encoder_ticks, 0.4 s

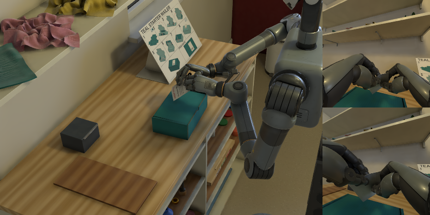R joints 20 71 -47 127 125 23 -30, 546 -95 158, 47 73 -50, 74 -1 67, 0, tips 17 39 123, 24 51 125, 6 53 124, -14 43 56. L joints 7 9 -60 104 -73 -66 118, 500 -78 182, 79 -36 -49, -61 -53 -59, 0, tips 17 -42 123, 24 -56 124, 6 -54 124, -13 -40 64. Torso joints 738. Base. Camera -62 1414 1248, 34 -73 -60, -92 -39 -5
2275,2854,1516,3489,3466,2307,1703,0,17,39,123,24,51,125,6,53,124,-14,43,56,2132,2147,1369,3230,1218,1298,3396,0,17,-42,123,24,-56,124,6,-54,124,-13,-40,64,738,0,0,2048

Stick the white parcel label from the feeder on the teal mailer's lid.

2294,2874,1515,3502,3505,2312,1689,0,20,52,119,23,44,122,6,50,123,-13,43,56,2156,2156,1360,3249,1246,1273,3379,0,18,-54,118,23,-48,121,6,-47,121,-13,-40,59,737,0,0,2048
